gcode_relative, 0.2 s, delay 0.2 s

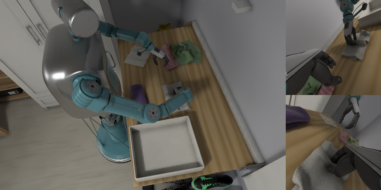R 488 -54 800, -3 7 -100, 6 100 7, 9, tips 16 37 123, 21 60 124, 4 62 124. L 438 169 893, 6 -9 -99, -86 50 -10, 40, tips 15 -20 124, 21 -75 125, 4 -74 125. Base. Camera 252 -715 1915, 2 55 -84, 98 -19 -11

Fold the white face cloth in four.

T1 G91 G1 X0.9 Y-0.3 Z17.7 A-0.2 B-0.4 C-0.2 S0.0
T1 M100 (index) -0.2 -1.2 -0.1
T2 G91 G1 X0.0 Y0.0 Z0.0 A0.0 B0.0 C0.0 S39.6
